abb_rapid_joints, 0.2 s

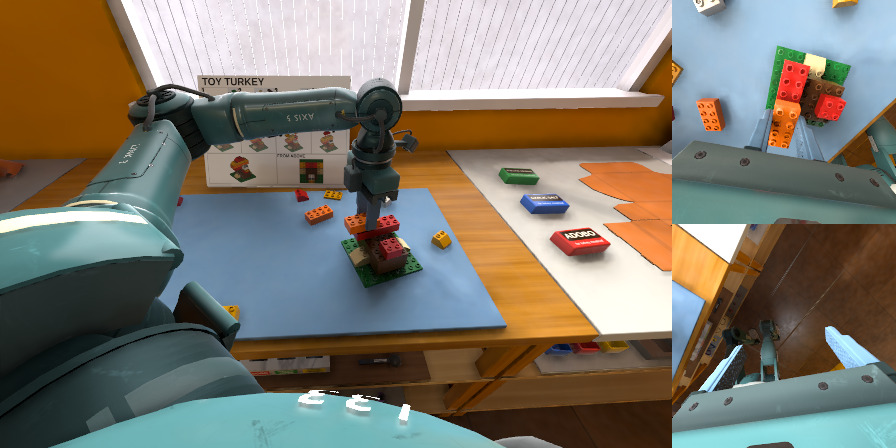R joints -9 130 33 104 -47 97 -149, 359 -319 300, 0 0 -100, 0 -100 0, 110. L joints 96 55 -88 108 -85 95 22, 436 240 96, 0 0 -100, -53 -85 0, 30. Torso joints 261. Base. Head 38 41. Camera 96 52 417, 59 46 -66, 61 -79 0
T_ROB_R: MoveAbsJ [-9.0,129.5,32.9,103.6,-46.9,97.2,-148.6], vmax, fine, tool0;
T_ROB_R: g_MoveTo 110.0;
T_ROB_L: MoveAbsJ [95.8,54.6,-88.3,108.2,-84.5,95.0,22.0], vmax, fine, tool0;
T_ROB_L: g_MoveTo 30.3;
Set_torso [261.0];
Set_base [0.0,0.0,0.0];
Set_head [37.8,41.2];

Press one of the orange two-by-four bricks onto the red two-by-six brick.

T_ROB_R: MoveAbsJ [-9.0,129.6,32.9,103.5,-46.9,97.3,-148.6], vmax, fine, tool0;
T_ROB_L: MoveAbsJ [95.6,54.2,-88.4,108.1,-84.7,94.8,22.2], vmax, fine, tool0;
T_ROB_L: g_MoveTo 0.0;
Set_base [0.1,-0.1,0.0];
